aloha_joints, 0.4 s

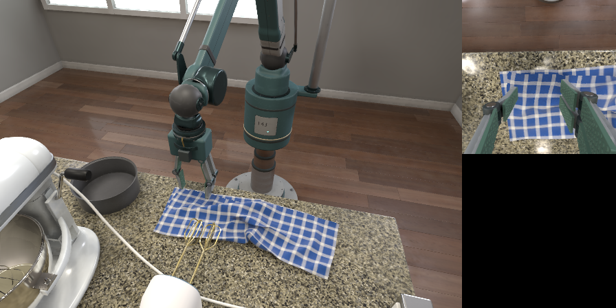R joints 10 32 127 0 90 -7, 863 -140 71, 0 0 -100, 4 100 0, 83. Torso joints 169. Camera 1460 119 723, -75 -18 -63, -24 97 0
[0.167, 0.553, 2.224, 0.002, 1.574, -0.127, 0.51, 0.169]

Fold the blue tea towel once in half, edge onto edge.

[0.116, 0.560, 2.191, 0.003, 1.572, -0.592, 0.32, 0.169]
